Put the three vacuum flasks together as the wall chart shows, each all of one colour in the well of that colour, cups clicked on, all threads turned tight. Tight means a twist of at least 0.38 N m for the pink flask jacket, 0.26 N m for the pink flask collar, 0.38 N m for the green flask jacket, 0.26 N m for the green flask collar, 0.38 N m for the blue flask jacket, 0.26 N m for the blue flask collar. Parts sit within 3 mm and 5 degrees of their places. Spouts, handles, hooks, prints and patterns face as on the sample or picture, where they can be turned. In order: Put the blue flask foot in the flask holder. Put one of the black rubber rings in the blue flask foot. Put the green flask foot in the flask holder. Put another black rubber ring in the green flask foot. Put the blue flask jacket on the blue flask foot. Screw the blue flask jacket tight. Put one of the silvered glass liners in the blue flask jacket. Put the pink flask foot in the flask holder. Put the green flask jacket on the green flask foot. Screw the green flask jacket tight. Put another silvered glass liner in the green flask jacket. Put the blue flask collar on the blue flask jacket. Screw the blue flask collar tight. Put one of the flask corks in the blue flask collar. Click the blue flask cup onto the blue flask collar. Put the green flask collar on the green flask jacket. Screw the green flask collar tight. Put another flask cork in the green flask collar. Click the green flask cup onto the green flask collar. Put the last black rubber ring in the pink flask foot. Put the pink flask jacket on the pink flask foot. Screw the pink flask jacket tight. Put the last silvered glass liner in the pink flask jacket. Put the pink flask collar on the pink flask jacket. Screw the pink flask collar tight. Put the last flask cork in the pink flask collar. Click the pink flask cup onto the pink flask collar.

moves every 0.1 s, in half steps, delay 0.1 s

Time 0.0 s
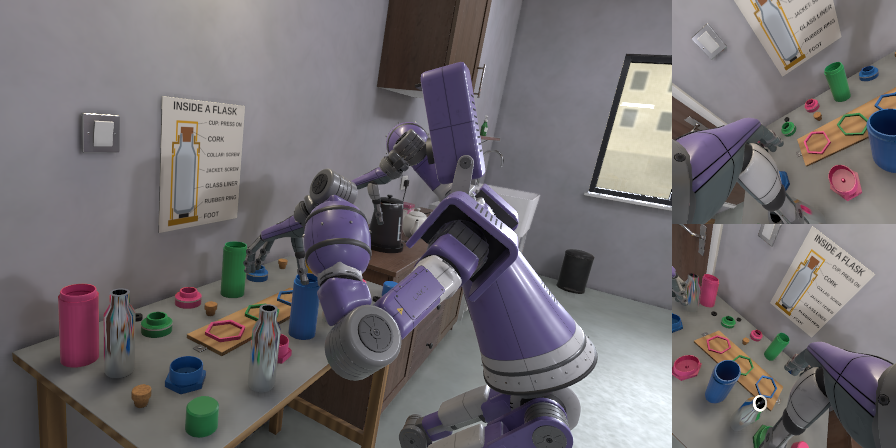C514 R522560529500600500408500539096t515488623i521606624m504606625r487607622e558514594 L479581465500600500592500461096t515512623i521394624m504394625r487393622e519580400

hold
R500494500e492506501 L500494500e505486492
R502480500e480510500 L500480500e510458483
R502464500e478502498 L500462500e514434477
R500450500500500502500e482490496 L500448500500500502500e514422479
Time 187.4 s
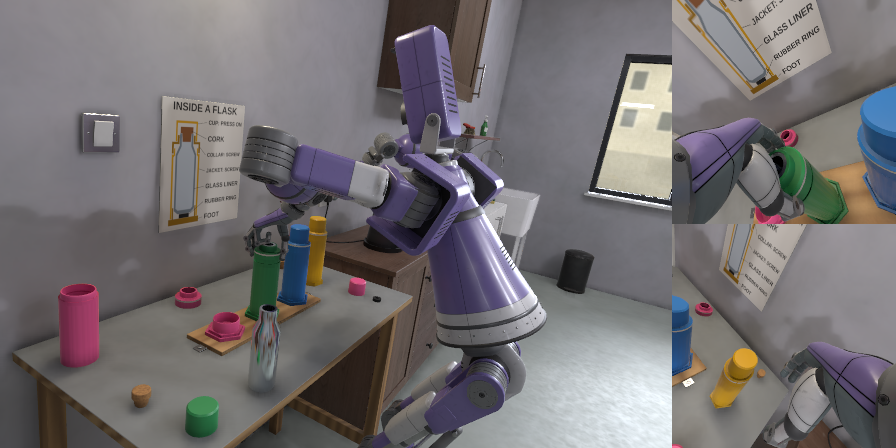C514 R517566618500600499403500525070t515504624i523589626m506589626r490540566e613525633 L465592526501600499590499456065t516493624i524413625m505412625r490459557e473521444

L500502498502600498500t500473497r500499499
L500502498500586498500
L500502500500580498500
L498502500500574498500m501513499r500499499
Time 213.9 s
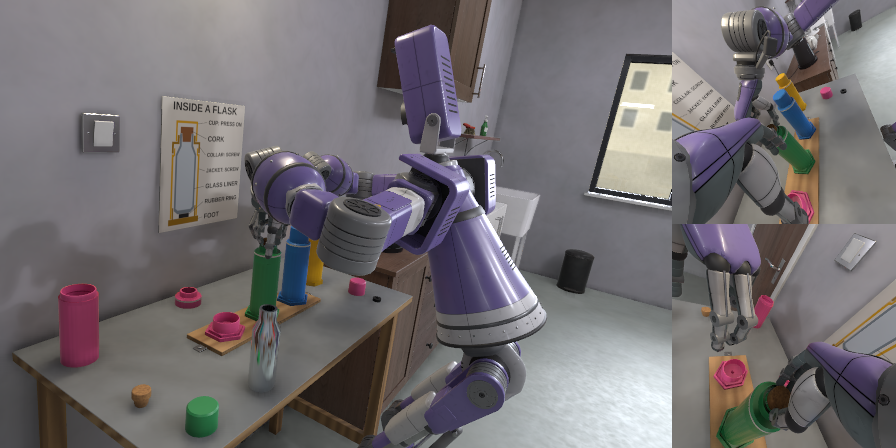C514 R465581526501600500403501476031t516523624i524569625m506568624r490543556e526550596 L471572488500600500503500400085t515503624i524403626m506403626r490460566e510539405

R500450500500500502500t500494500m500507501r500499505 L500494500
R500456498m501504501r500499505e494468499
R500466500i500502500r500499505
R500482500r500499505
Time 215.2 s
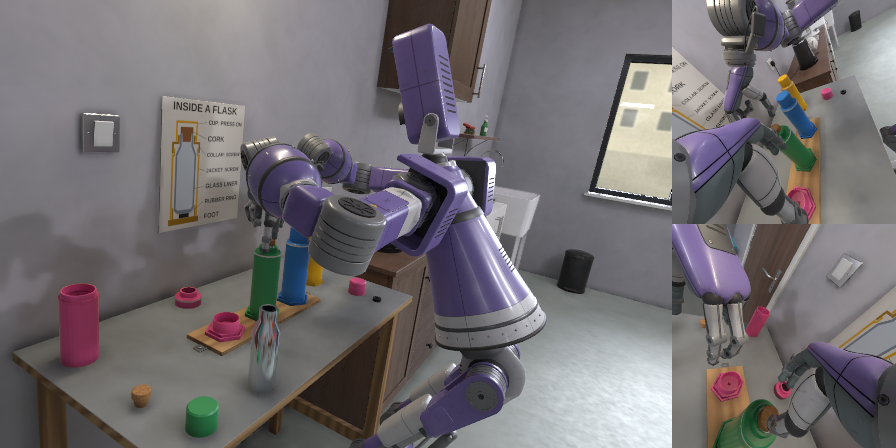C514 R462570520500600500403500476047t515516624i524577625m506578625r490541566e521543588 L468570482500600500503500400085t515503624i524403626m506403626r490460566e505539397

B498533500
B498533500
B498532500
B499528500
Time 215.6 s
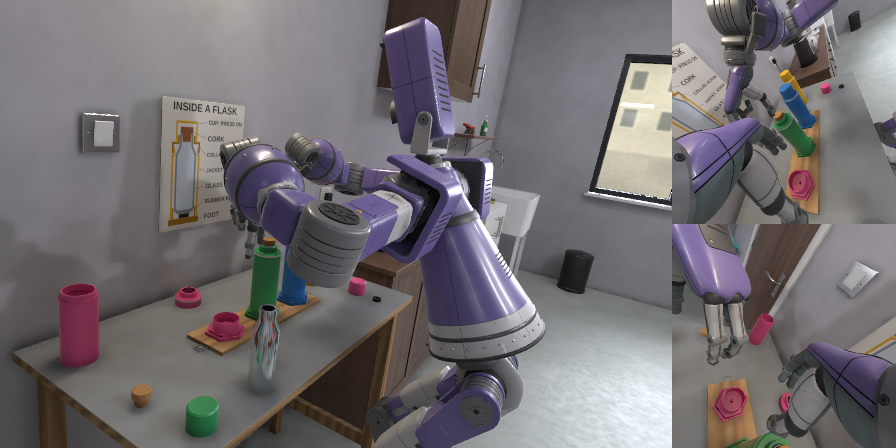C514 R455570508500600501403500476047t515516624i524577625m506578625r490541566e514543575 L461570469500600500503500400085t515503624i524403626m506403626r490460566e499539385

B499523500
B499517500
B499509500
hold
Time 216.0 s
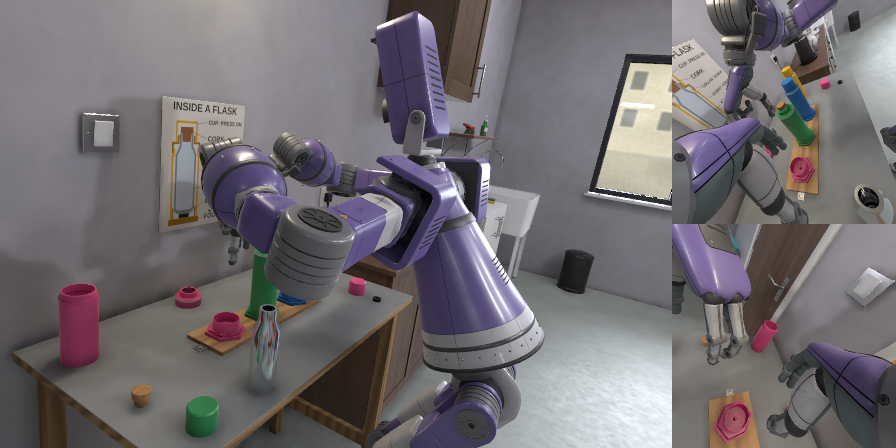C514 R451570499500600501403500476047t515516624i524577625m506578625r490541566e510543568 L457570461500600500503500400085t515503624i524403626m506403626r490460566e495539378

hold
hold
hold
hold
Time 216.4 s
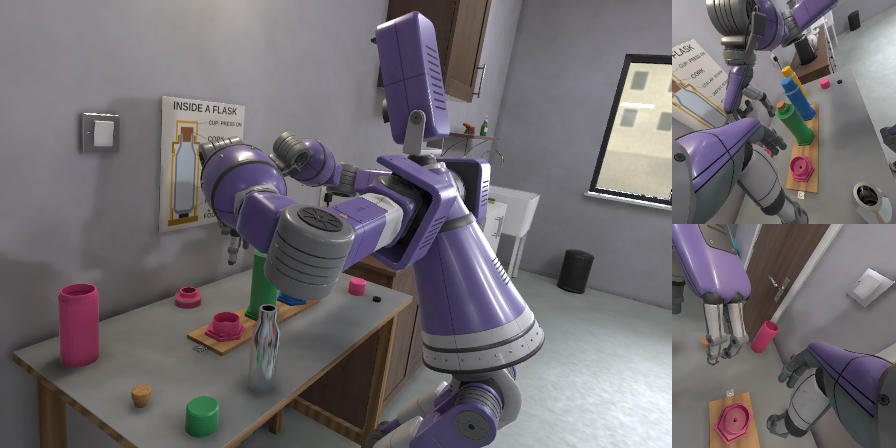C514 R451570500500600501403500476047t515516624i524577625m506578625r490541566e510543569 L457570461500600500503500400085t515503624i524403626m506403626r490460566e495539378

R509500515500498500500 L499512488500486500500t500495500i499503500m500504500
R520498536500496500500 L500526478500472500500i499504500
R532496558500494500500 L502544464500468500500t500495500i500504500m500504500
R541496573500494500500 L499556452500466500500t499496500i500504500m500505500
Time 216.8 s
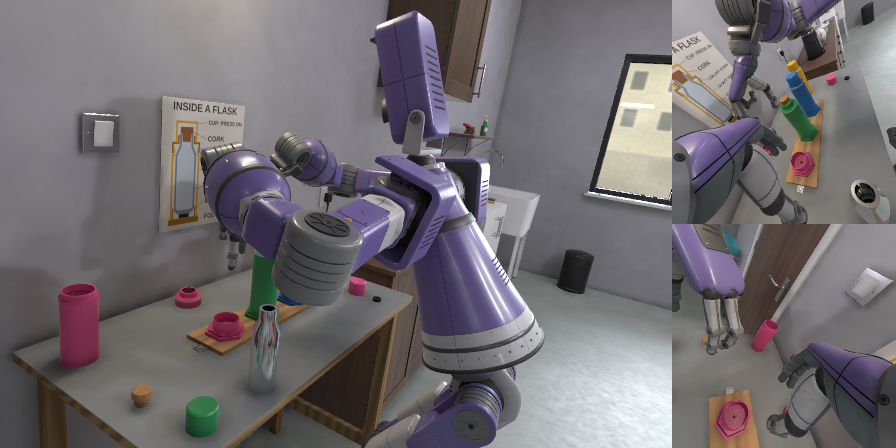C514 R454570504500600501403500474047t515516624i524578625m506578625r490541566e515544575 L457574458500600500516500401077t516499624i523407626m506406626r490460566e503541375

R546498581500496500500 L498566443500466500500i500504500e576518480
R549496586500496500500e567506573 L498570439500466500500t500493500i500502500e576518484
R551496588500494498500e575502570 L498572438500468500500t500499500e573514489
R549494588500494498500e578500562 L496570439500468502500i500501500e567506493
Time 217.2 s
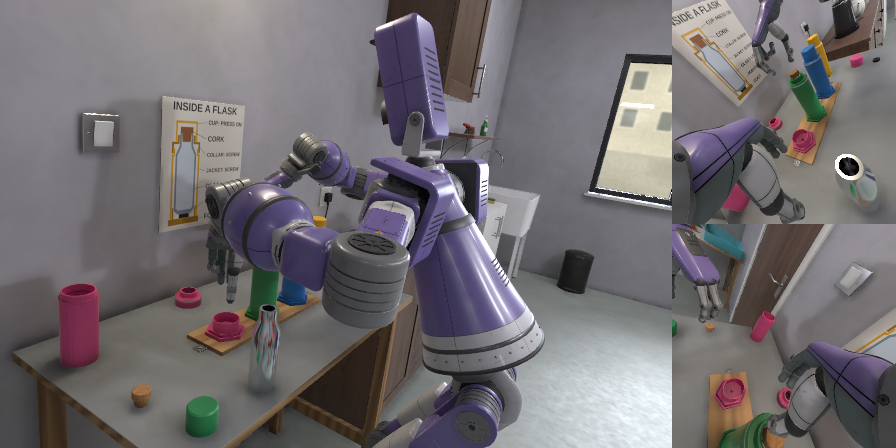C514 R464568522499600500404499471047t515516624i524578625m506578625r490541566e529546590 L456588445501600501540500408068t515494624i524410626m506411626r490460566e519544371

R549500588500494498500e582506559 L498574438498466500500e561506496
R549496588500494498500e587502553 L498572438498466500500e554506500
R549496586500494498500 L498570439500468502500e546508501
R547496587 L496570439500466500500e538510502
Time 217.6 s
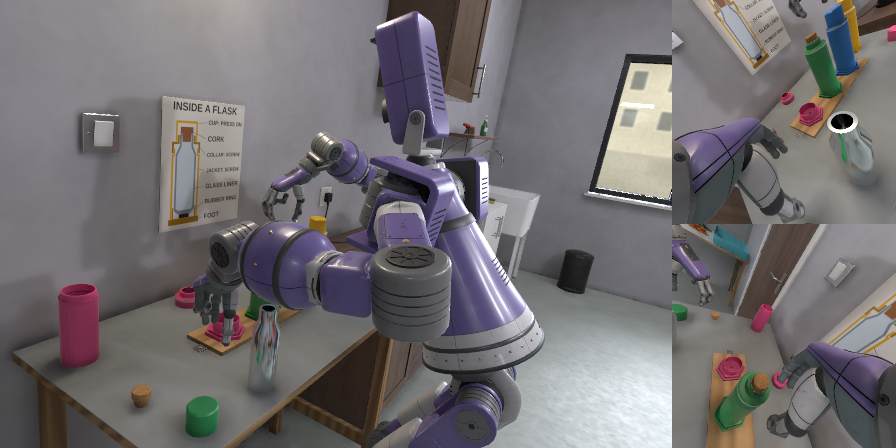C514 R475568541500600500406500466047t515516624i524578625m506578625r490541566e548547602 L456604432500600500561500421069t515495624i524411626m506411626r490460566e531546371

R548496585500496500500 L498566441498466500500e532510501
R549496588500494500500 L498562445498466500500
R549496588500494498500 L498548458500468502500
R548498585500494498500 L499534472500470502500e523522506
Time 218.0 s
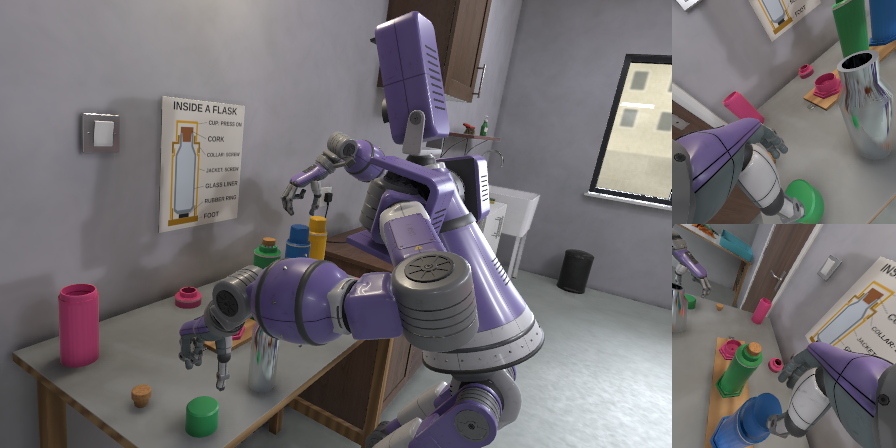C514 R486567560499600500407499463047t515516624i524578625m506578625r490541566e568546608 L455618420500600500579500439069t515495624i524411626m506411626r490460566e537548372

R549496590 L499518486500480500500e516520506
R549496586500496500500 L500504496
R548496583500494498500
R542498577500494498500
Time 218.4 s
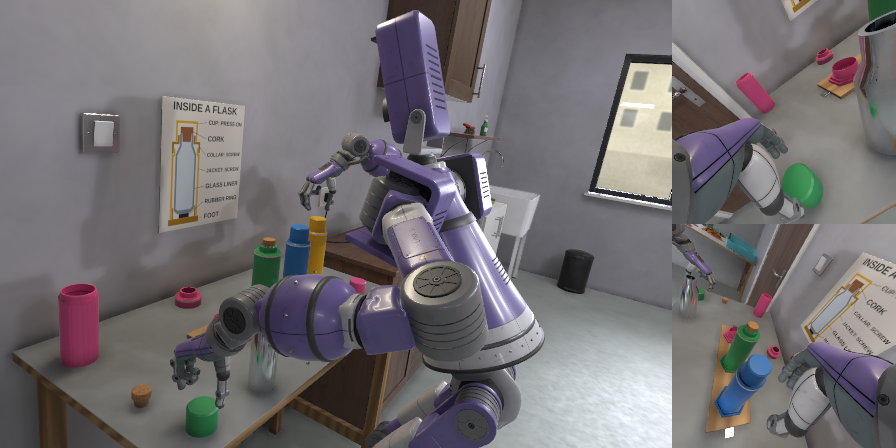C514 R496566578499600500409499459047t515516624i524578625m506578625r490541566e586544608 L455621417500600501586500449069t515495624i524411626m506411626r490460566e539550372

R534496562500494500500
R526498545500496500500
R514500524
hold
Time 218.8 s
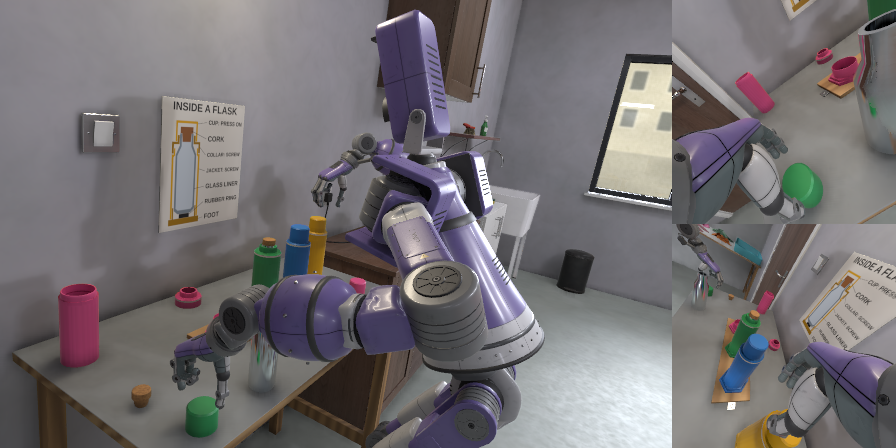C514 R503566590499600500410499456047t515516624i524578625m506578625r490541566e593542608 L455621417500600501586500448069t515495624i524411626m506411626r490460566e539550372

hold
R498500500
L500502500i500499500
L500514500i500500499m500501500e490492497
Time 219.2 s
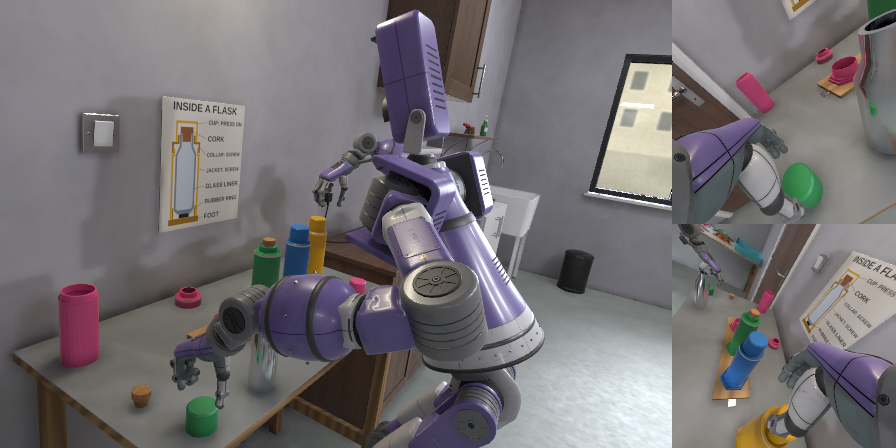C514 R503566591500600500410500456047t515516624i524578625m506578625r490541566e593542608 L455621417500600500586500448069t515495624i524411626m506411626r490460566e538550372

L500526500498500500500t500497500i500502500m500503500e480486496
L500534500t500496500i500501500m500502500e480496498
R500498500500498500500 L500536500t501485500i500506501m500507499r500500498
L502530500t500497500i500505500m500504500r500500501
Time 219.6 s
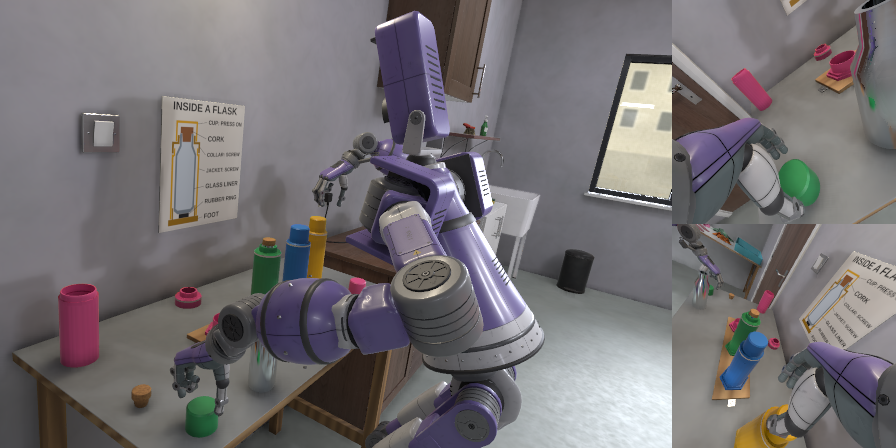C514 R503566591500600500410500456047t515516624i524578625m506578625r490541566e593543608 L455627417500600500586499448064t515492624i524412625m506413626r490460566e535549372

R500500500500500500500 L502520500t500496500m500505500r500500501
L500510500t499497500i500504500m500505501r500500501
Lt500497500i500505500m500505500
L500500500t500502500m500502500
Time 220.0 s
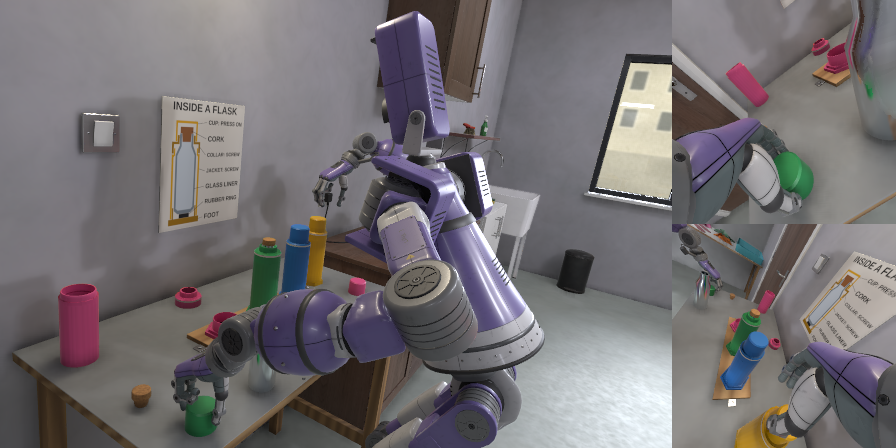C514 R503566591500600500410500456047t515516624i524578625m506578625r490541566e593543608 L455631417500600500586500448053t515486625i524418626m506419626r490460566e534550372

Lt501491499m500505499r500500499
Lt502475495i499509499m500511497r500500497
Lt503461489i499516497m500516495
Li499517497m500517495r500500497
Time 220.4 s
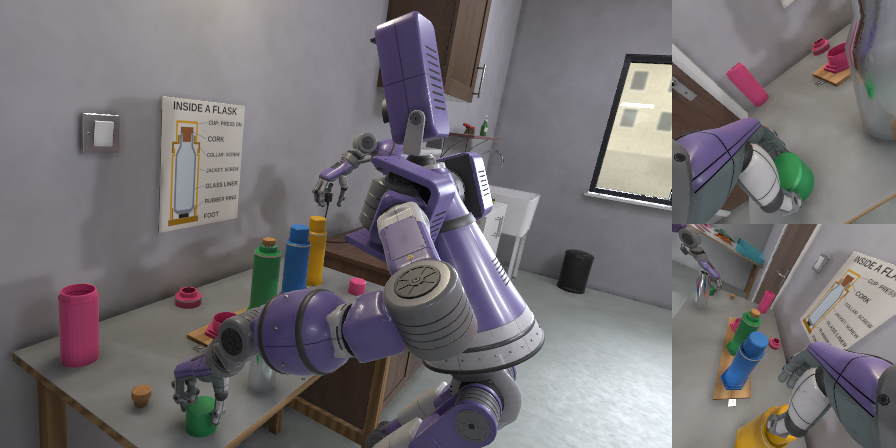C514 R503566590500600500410500456047t515516624i524578625m506578625r490541566e593543608 L455631417500600500586500448050t515485624i524420626m506421625r490460564e534550372

Lt503463489i498520496m500520494r500500497
L500498500
L500492500r500500497
L500478500500498500500r500500497
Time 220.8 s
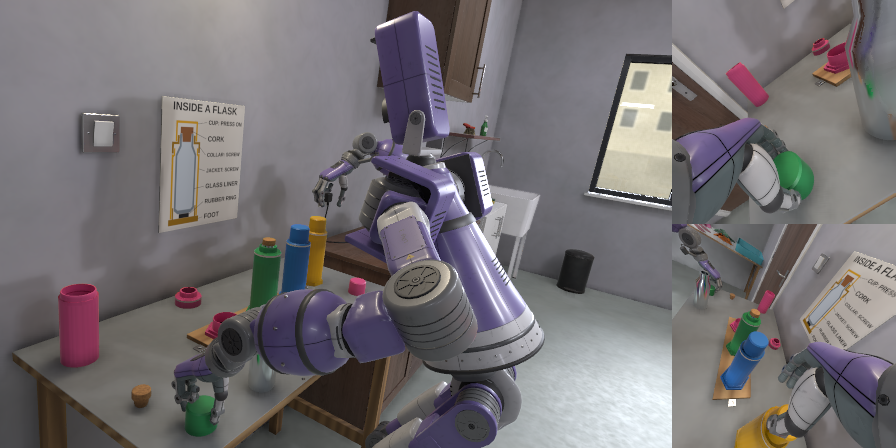C514 R503566591500600500410500456047t515516624i524578625m506578625r490541566e593543608 L455630417500600500586500448048t515484624i524420625m506421625r490460561e534550372

L500460500500496500500
L500436500500496500500r500499498e522484498
Re502494500 L500416500500496500500e526480501
L500406500500496500500e522474500
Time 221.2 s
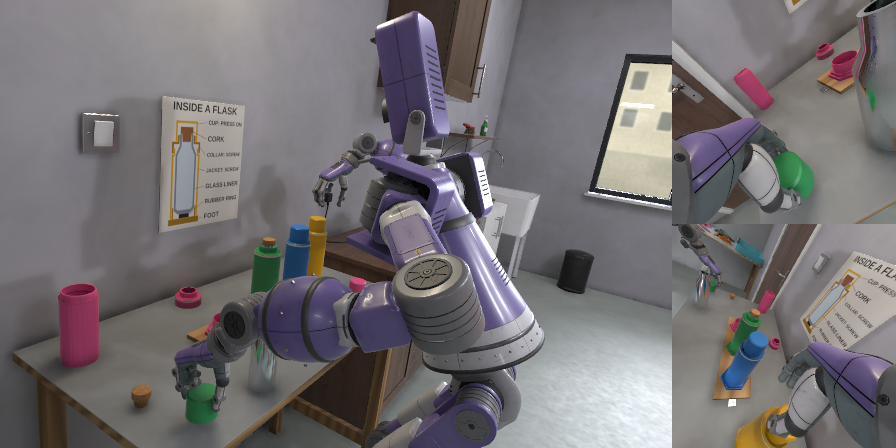C514 R503565590500600500410500456047t515516624i524578625m506578625r490541566e593542608 L455619417500600500587500451048t515484624i524420625m506421625r490459558e539546372

L502402502500496500500r500499499e520472500
L500398504500496500500e514472499
L497400508500496500500e506480499
L492402517500496500500r500499499e490484497
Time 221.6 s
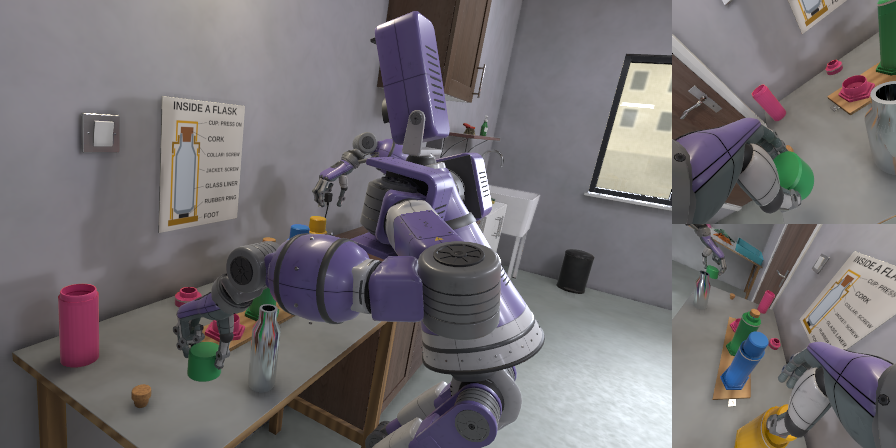C514 R503566591500600500410500456047t515516624i524578625m506578625r490541566e593542608 L455598418500600499588500453048t516484624i524420625m506421625r490458557e542541371

L491404529500494500500e474484495
L485416545e452486493
L480424562500496500500e426486494
L476444576502496498500e408488499
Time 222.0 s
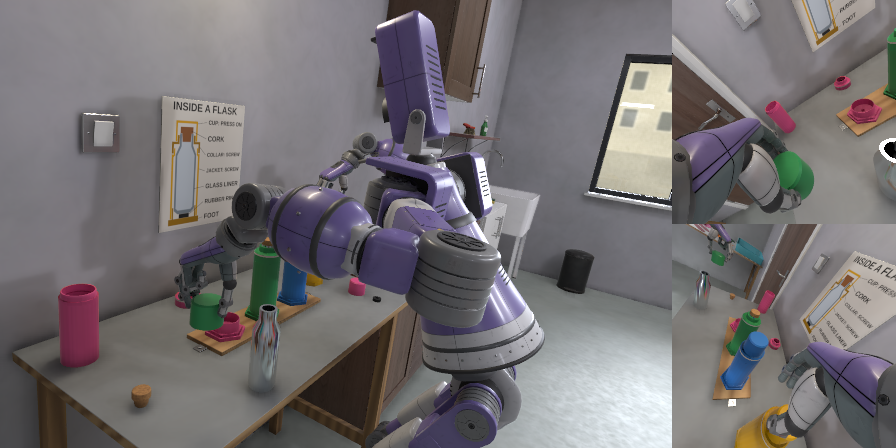C514 R503566590500600500410500456047t515516624i524578625m506578625r490541566e593542608 L453578425500600499590500456048t516484624i524420625m506421625r490457556e532538370

L473462586502496500500
L470478591500496500500
L472490598500496500500
L476496598500496500500
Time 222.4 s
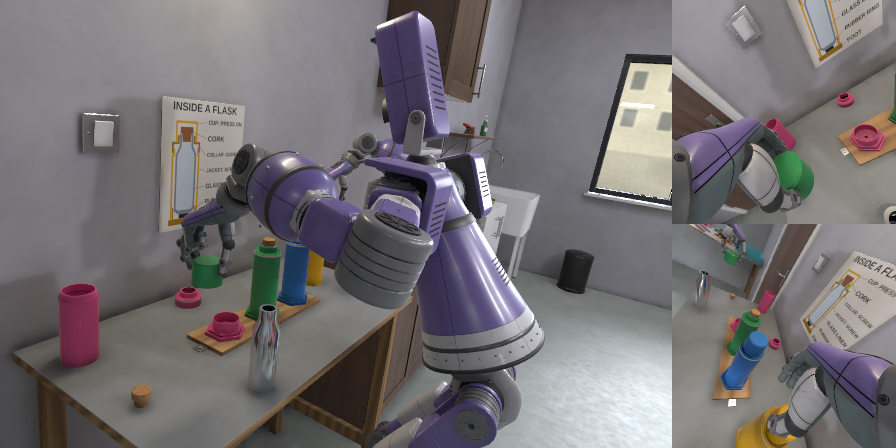C514 R503566590500600500410500456047t515516624i524578625m506578625r490541566e593542608 L447570444500600499591499459048t516484624i524420625m506421625r490457556e507535373

L480498600500496500500
L488500601502494500500
L496500602502496502500
L504500599500496502500
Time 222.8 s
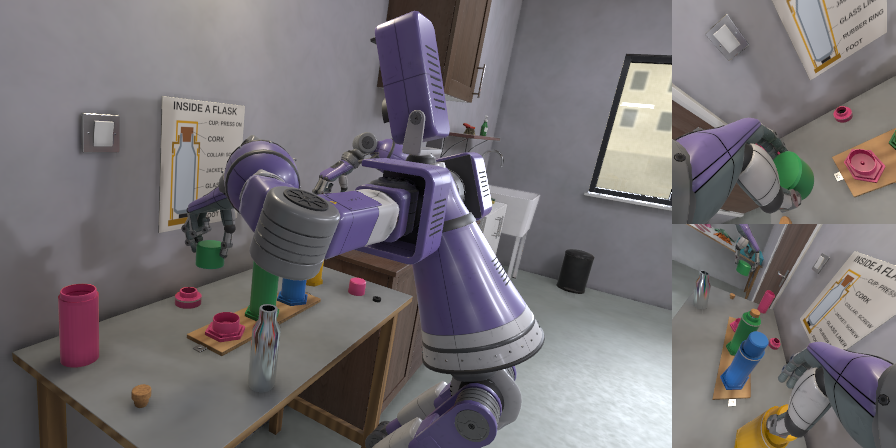C514 R503566591500600500410500456047t515516624i524578625m506578625r490541566e593542608 L444570466500600500593500463048t516484624i524420625m506421625r490457556e482534386

L512502602500496500500e402498590
L518500600500496500500
L524500597500496502500
L534502596502496500500
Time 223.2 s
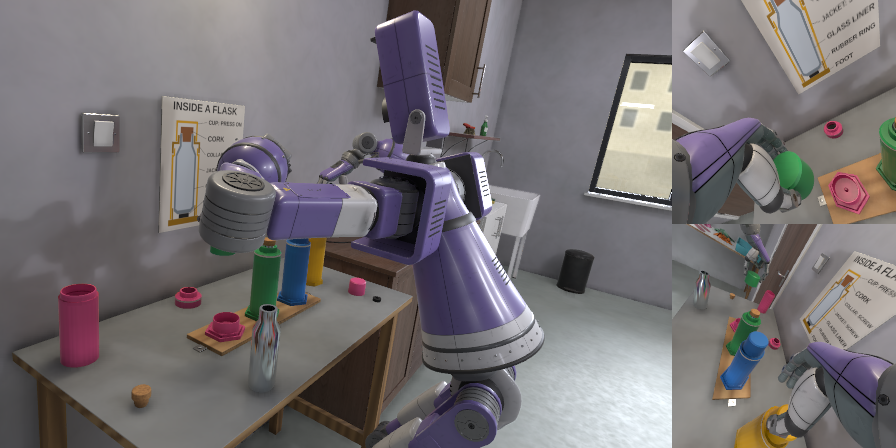C514 R503566590500600500410500456047t515516624i524578625m506578625r490541566e593542608 L447570488500600499594500466048t516484624i524420625m506421625r490457556e462534408

L541500591502496500500e447492609
L545500593500496500500e453488620
L545500591500496500500e465490621
L545500589500496500500e478478618
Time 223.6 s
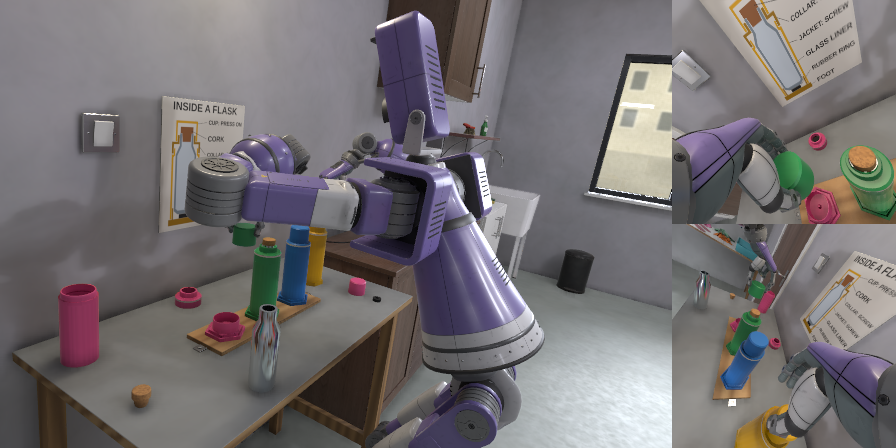C514 R503566590500600500410500456047t515516624i524578625m506578625r490541566e593542608 L455571508500600500595500469048t516484624i524420625m506421625r490457556e452532433

L540500583500496500500e491458606
L533500568e500454582
L525500549500498500500e506458561
L514498524502498500500
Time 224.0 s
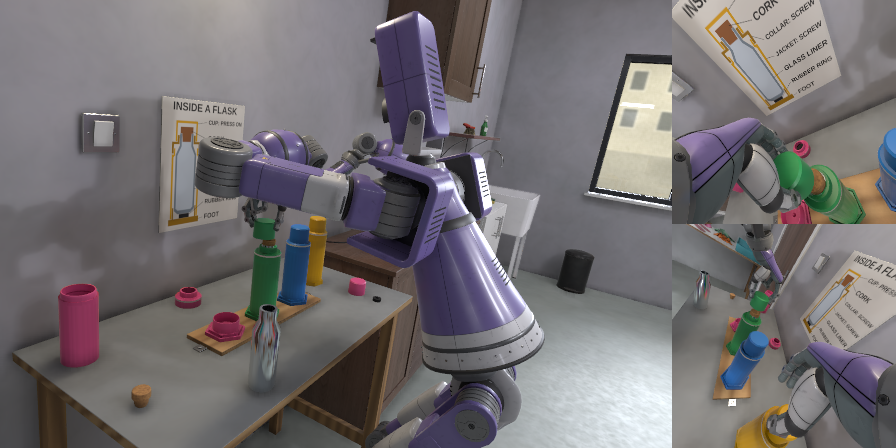C514 R503566591500600500410500456047t515516624i524578625m506578625r490541566e593542608 L464571524500600499596500471048t516484624i524420625m506421625r490457556e452523452

hold
L500498500
L500500500
hold
